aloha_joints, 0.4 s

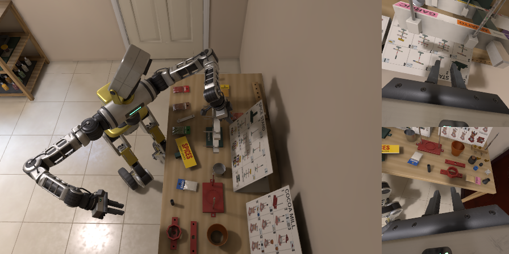R joints 91 93 -79 109 -62 58 -59, 445 -353 217, 55 52 -66, 83 -44 34, 26. L joints 131 47 -109 95 91 -99 88, 494 301 303, 32 33 -89, -72 70 -1, 26. Torso joints 280. Base. Camera 935 -332 1402, -41 35 -84, 69 72 -4
[2.292, 0.812, -1.908, 1.663, 1.584, -1.727, 1.533, 0.23, 1.582, 1.622, -1.378, 1.901, -1.090, 1.007, -1.025, 0.24, 0.280, 0.000, 0.000, 0.000]

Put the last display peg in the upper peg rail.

[2.274, 0.947, -1.917, 1.482, 1.519, -1.710, 1.246, 0.23, 1.582, 1.622, -1.378, 1.902, -1.091, 1.006, -1.024, 0.24, 0.280, 0.000, 0.000, 0.000]
